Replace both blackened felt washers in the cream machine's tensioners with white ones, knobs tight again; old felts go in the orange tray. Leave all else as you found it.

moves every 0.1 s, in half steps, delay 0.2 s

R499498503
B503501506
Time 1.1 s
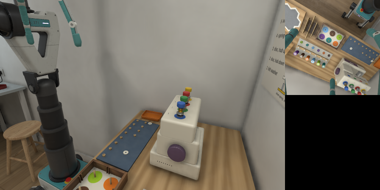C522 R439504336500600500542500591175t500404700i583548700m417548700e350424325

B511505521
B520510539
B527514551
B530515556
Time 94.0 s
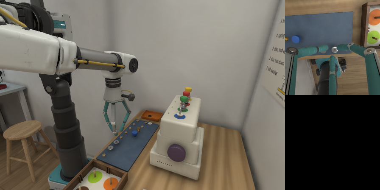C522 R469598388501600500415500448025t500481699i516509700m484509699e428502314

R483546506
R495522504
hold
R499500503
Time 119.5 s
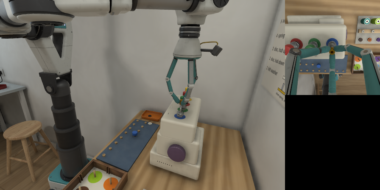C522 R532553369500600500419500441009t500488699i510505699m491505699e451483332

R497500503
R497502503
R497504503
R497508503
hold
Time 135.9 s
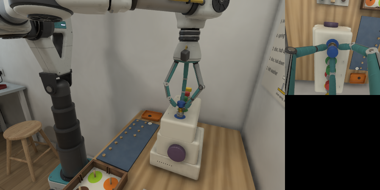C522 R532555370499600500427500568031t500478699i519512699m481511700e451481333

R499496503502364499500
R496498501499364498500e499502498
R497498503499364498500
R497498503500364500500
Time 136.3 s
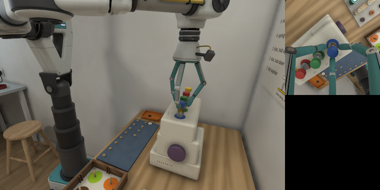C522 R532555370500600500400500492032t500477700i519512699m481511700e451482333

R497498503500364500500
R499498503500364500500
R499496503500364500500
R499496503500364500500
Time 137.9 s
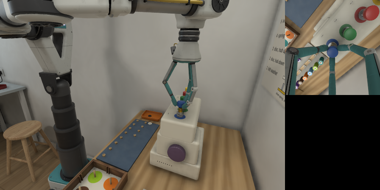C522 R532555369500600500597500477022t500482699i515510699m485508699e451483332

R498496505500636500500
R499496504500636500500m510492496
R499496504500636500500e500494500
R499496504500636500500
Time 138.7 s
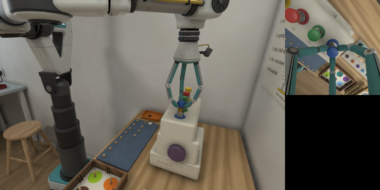C522 R532555369500600501483501401022t500483699i515510699m485509699e451482332

R499496503499636498500
R499496503500636500500
R499496503500636500500
R499496503500638500500
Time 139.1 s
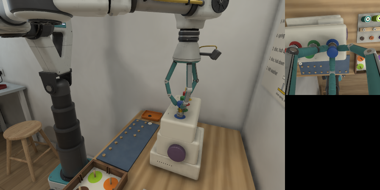C522 R532555370500600500411500455021t500483699i514509699m485508699e451482332

R499496503498638501500e499488504
R499496503498636501500
R499496503500636500500
R498496501500636500500
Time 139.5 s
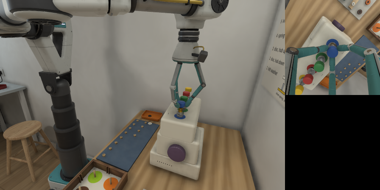C522 R532555370500600500407500537021t500483699i514509699m485508699e451481332

R498496501500636500500
R498496501500636500500
R498496501500636500500
R496496501500636500500
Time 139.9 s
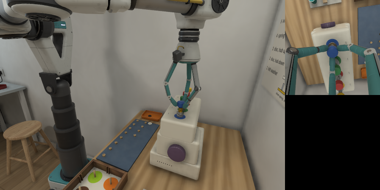C522 R532555370500600500464500593021t500483699i514509699m485508699e451480333

R497496503500636500500i486489494
R497496503498630501500
R497496503500590500500
R497496503500546500500
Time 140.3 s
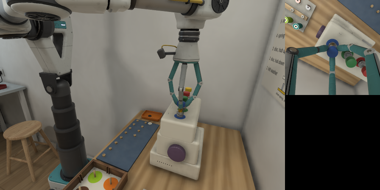C522 R532555370500600500545500589021t500483699i515509699m485508699e451480332

hold
hold
Rm514487494
Rt500509497i489492495m511490495
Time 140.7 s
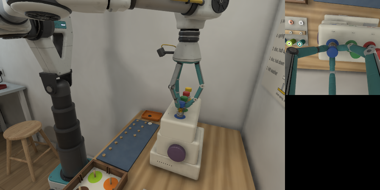C522 R532555370500600500576500564021t500483699i515509699m485508699e451480332

Rt500503499i496497499m504497499
R496496501500492500500t500499500i501500500m500501500
R496496501500454500500t500499500i501501500m499501500e500500500
R497496503500410500500t500498500i502501500m499501500
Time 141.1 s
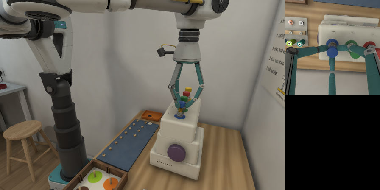C522 R532555370500600500576500564022t500482699i515509699m485508699e451480332

R499498503500378500500t500498500i502500500m498501500
R499500503500368500500t500498500
R499498503500364500500
R499496503498364501500i501500500m498501500
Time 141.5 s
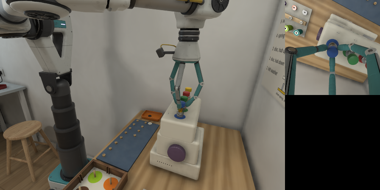C522 R532555370500600500542500591027t500480699i517511699m483509700e451479332

R499496503499364498500t500499501i502501500m499501500
R499498503499364498500m499501500
R497498503500364500500e497500499
R497498503500364500500
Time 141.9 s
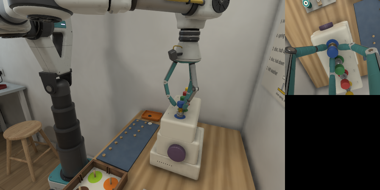C522 R532555369500600500461500592031t500478699i519511699m481510700e451481333

R498496505500364500500
R499496503500364500500t500499500
R499498503499364498500
R499498503499364498500
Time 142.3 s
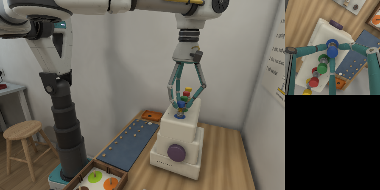C522 R532555370500600500410500543032t500478700i520512699m480511700e451481333

R497498503500364500500
R496498501500364500500
R499498503500364500500
R499496503500364500500
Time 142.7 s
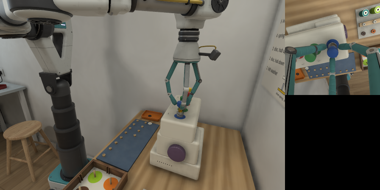C522 R532555370500600500412500452033t500477700i520512699m480511700e451482332

R499496503500364500500e502500499
R497496503500364500500
R497498503500364500500
R497498503500364500500
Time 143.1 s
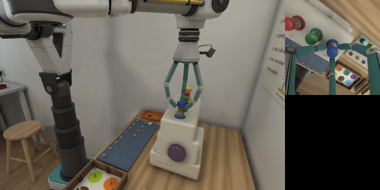C522 R532555369500600500477500403033t500477700i520512699m480511700e451483332

R499498503500364500500
R499496503500364500500t500504500i498499500m503499500
R499496503500364500500t500506500i496497500m505497500
R499498503500372500500t500506500
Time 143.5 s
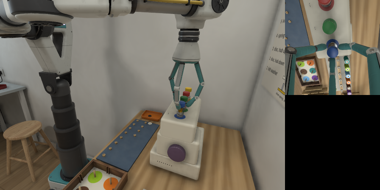C522 R532555370500600500556500417033t500477700i520512699m480511700e451483332

R499498503500410500500t500504500i496498500m504498500
R499498503500462500500t500504498i497499499m505499498
R499498503500532500500t500508497i492495497m512497496
R499498503500588500500t500510496i489492495m515495494e499494498
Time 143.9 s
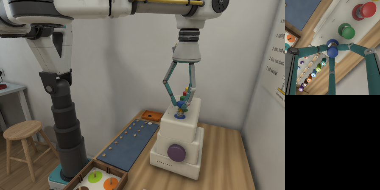C522 R532555369500600500598500478024t500482700i516510699m483508700e451483332

R499498503500622500500i489493496m514495495
R499496504499634498500t500511496i486494495m514493495
R499496504500636500500t500512496i484493494m515492495
R499496504500636500500t500513496i482492494m517491494
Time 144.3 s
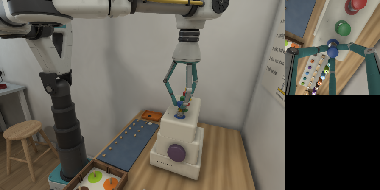C522 R532555369500600500588500453022t500483699i516508699m486508699e451483332

R501496502500636500500
R501496502500636500500
R501496502498638501500
R499496503498638501500
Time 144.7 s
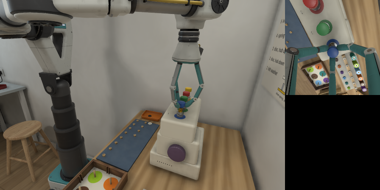C522 R532555370500600501515501401021t500484699i516508699m485508699e451483332

R498496501497638499500
R498496501499636498500
R498496501499636498500t500510497i485493495m515493495e498492501
R498496501500636500500t500512497i483492494m517492494
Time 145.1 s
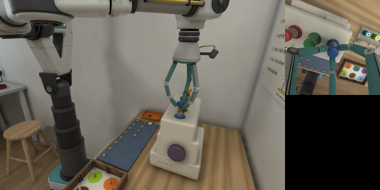C522 R532555370499600500445500417021t500484699i516509699m485508699e451482333

R498496501500636500500t500513496
R498496501500636500500
R496496501500636500500t500512496i482491493m518491493
R496496501500636500500
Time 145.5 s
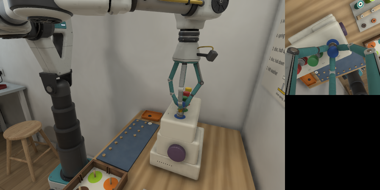C522 R532555370500600500400500495021t500484699i516509699m485508699e451481332

R496496501500636500500
R496496501500636500500
R497496503500638500500
R497496503500638500500e501494502
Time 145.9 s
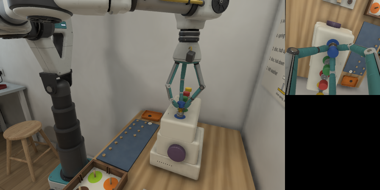C522 R533555370500600500422500563021t500484699i515509699m485508699e451481332

R497496503500636500500
R497496503500636500500t500508498i487495496m512495496
R497496503500636500500i488495496
R498496505500628500500i487495496
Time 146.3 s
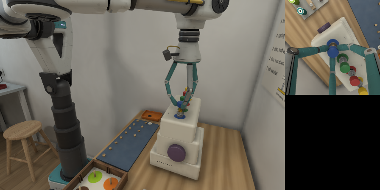C522 R533555369500600500506500600021t500484699i516509699m486508699e451480332

R498496505500590500500
R498496505500546500500
Ri486494495m513494495
Rt500510497i484493494m515493495
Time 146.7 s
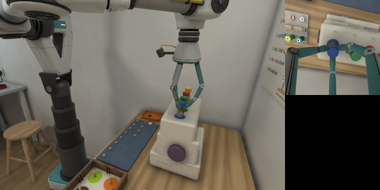C522 R532555369500600500568500573022t500483699i516509699m486509699e451479332

Rt500512496i482492493m517492494
Rt500509497i486494495m513493495
Rt500503499i495498499m505498499
R498496505500492500500t500499500i501500500m500501500
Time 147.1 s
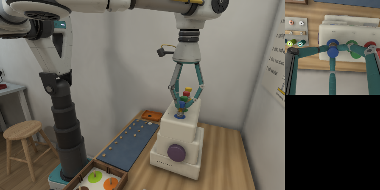C522 R532556369500600500577500564021t500484699i516509699m486508699e451479333

R498496505500454500500t500499500i501501500m499501500
R497498503500410500500t500498500i502501500m499501500
R499498503500378500500t500498500i502501500m499502500
R499498503500368500500t500497500i502501500m499502499e500504500
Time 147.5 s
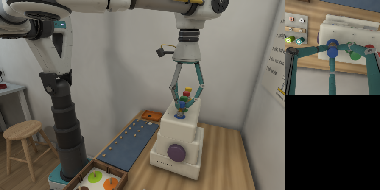C522 R532555370500600500566500575025t500481699i517510699m483509700e451480333

R498498501500364500500t500498500
R499498503500364500500
R499498503500364500500t500499500m499500500
R499498503499364498500m499500501
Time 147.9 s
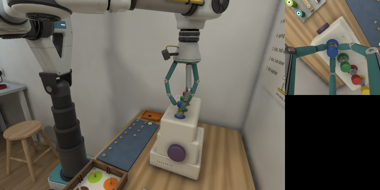C522 R532555370500600500491500600030t500478699i519511699m482511699e451480333

R498498501499364498500i501501500
R496496501499364498500
R497496503500364500500m499500500
R497496503500364500500e501498502
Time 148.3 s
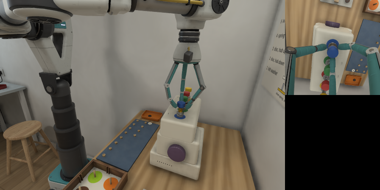C522 R532556369500600500427500568032t500477699i519511699m481511700e451481332

R499498503500364500500
R499498503499364498500
R499496503499364498500
R497498503500364500500
